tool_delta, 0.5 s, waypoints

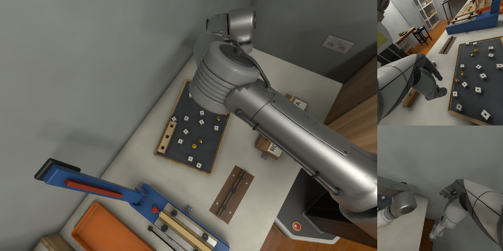R 187 317 533, 0 100 0, -64 0 77, 104, tips 9 -10 133, 25 112 135, 7 113 135, -11 113 131. L 88 659 373, -12 99 -5, -26 1 97, 12, tips 15 -31 134, 17 -71 136, 7 -47 80, -11 -44 71. Camera 778, -12 93 34, 99 13 0

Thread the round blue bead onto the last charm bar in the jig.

R500500500i500500500 L602612567492501553501t500500500i500499499m500500500r500500501
